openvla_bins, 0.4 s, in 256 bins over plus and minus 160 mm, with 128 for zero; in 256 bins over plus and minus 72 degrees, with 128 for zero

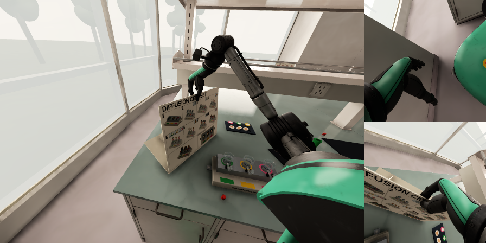R 62 -107 548, 5 88 47, -65 -33 68, 0, tips 16 39 124, 27 50 125, 9 53 124, -10 43 56, -22 42 51. L -359 860 339, -12 92 36, 47 37 -80, 96, tips 15 12 123, 21 -106 124, 4 -106 125, -13 -107 122, -28 -104 102. Base. Head -32 28. Camera 1343, 5 -84 -54

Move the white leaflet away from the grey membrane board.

106 126 155 117 133 120 1 128 128 128 128 128 128 128 128 128 128 128 128 128 128 128 128 128 128 128 128 128 255 128 128 128 128 128 128 128 128 128 128 128 128 128 128 128 128 128 128 128 128
